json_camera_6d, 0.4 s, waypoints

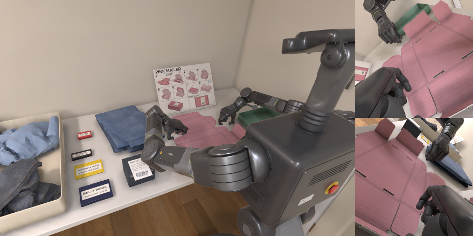R 290 44 1299, -18 84 51, -91 6 -42, 30, tips 16 16 107, 16 78 108, 6 44 75, -10 40 66, -21 39 60. L 4 107 1184, 9 78 62, -89 33 -30, 29, tips 16 -16 107, 16 -78 108, 6 -43 75, -10 -40 66, -21 -39 60. Base. Camera 791, 5 -82 -57
{"right": {"position": [0.290, 0.044, 1.299], "rotation": [0.380, 0.539, -0.752, -0.908, 0.062, -0.415], "gripper": 0.030, "thumb": [0.016, 0.016, 0.107], "index": [0.016, 0.078, 0.108], "middle": [0.006, 0.044, 0.075], "ring": [-0.010, 0.040, 0.066], "little": [-0.021, 0.039, 0.060]}, "left": {"position": [0.004, 0.107, 1.184], "rotation": [0.439, 0.528, -0.727, -0.894, 0.334, -0.297], "gripper": 0.029, "thumb": [0.016, -0.016, 0.107], "index": [0.016, -0.078, 0.108], "middle": [0.006, -0.043, 0.075], "ring": [-0.010, -0.040, 0.066], "little": [-0.021, -0.039, 0.060]}, "base": [0.000, 0.000, 0.000]}

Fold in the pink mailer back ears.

{"right": {"position": [0.289, 0.049, 1.303], "rotation": [0.379, 0.539, -0.752, -0.909, 0.063, -0.413], "gripper": 0.030, "thumb": [0.016, 0.016, 0.107], "index": [0.016, 0.077, 0.108], "middle": [0.006, 0.044, 0.075], "ring": [-0.010, 0.040, 0.066], "little": [-0.021, 0.040, 0.060]}, "left": {"position": [0.004, 0.112, 1.188], "rotation": [0.440, 0.529, -0.726, -0.894, 0.334, -0.299], "gripper": 0.030, "thumb": [0.016, -0.016, 0.107], "index": [0.016, -0.077, 0.108], "middle": [0.006, -0.044, 0.074], "ring": [-0.010, -0.041, 0.066], "little": [-0.021, -0.039, 0.060]}, "base": [0.000, 0.000, 0.000]}
